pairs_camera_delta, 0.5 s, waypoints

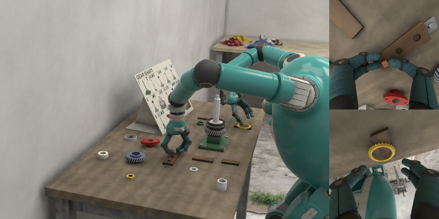R 387 43 2149, 49 87 2, 56 -33 76, 79, tips 0 -49 145, 12 47 146, -12 47 146. L 45 179 1831, -3 95 31, -87 13 -48, 16, tips 0 17 128, 12 -16 130, -12 -17 130. Camera 766, 3 -95 -32

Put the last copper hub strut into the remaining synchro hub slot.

R: position x=+0 y=+0 z=+0 grip=+1 thumb thumb_x=+0 thumb_y=+0 thumb_z=+0 index index_x=+0 index_y=+0 index_z=+0 middle middle_x=+0 middle_y=+0 middle_z=+0 | L: position x=+1 y=+3 z=+1 rotation rx=+0.1 ry=+0.0 rz=+0.1 grip=-9 thumb thumb_x=+0 thumb_y=-4 thumb_z=+1 index index_x=+0 index_y=+5 index_z=+0 middle middle_x=+0 middle_y=+5 middle_z=+1
